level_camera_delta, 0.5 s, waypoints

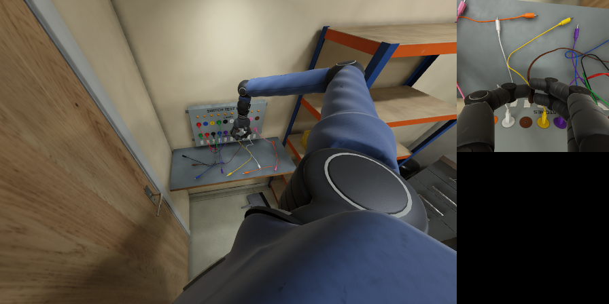R 81 721 817, -3 100 2, -98 -3 -17, 0, tips 0 -16 161, 15 2 160, -15 11 161. Base. Head -44 46. Camera 910, 0 73 69, 100 0 0

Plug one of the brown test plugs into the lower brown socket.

R500530553501500500500t500521485i500487491m500482490 B500500499
